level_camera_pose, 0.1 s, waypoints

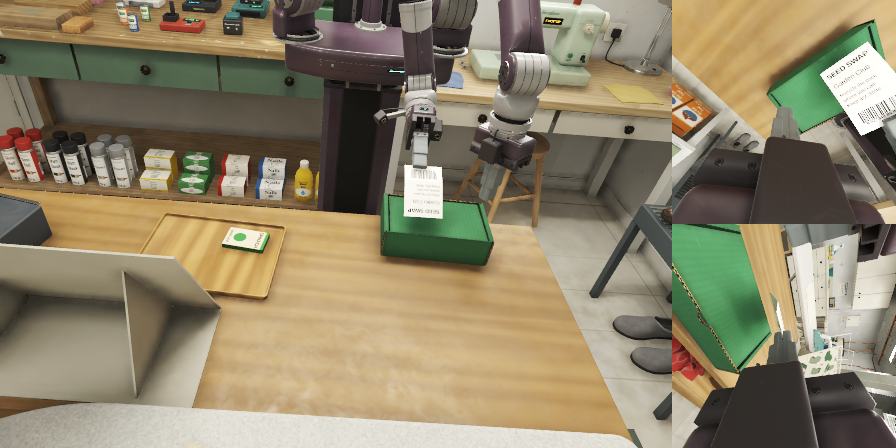R 207 494 833, -7 37 -92, -4 -93 -37, 0. L 322 485 730, 0 100 -5, -64 4 77, 0. Base. Camera 1473, 4 62 78, 100 -7 0
R552623458493537408496407463000 L580621433500600495436504577000 B500500500

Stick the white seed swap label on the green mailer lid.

R552623459492537408496407463000 L581621433500600495436504577000 B466513514
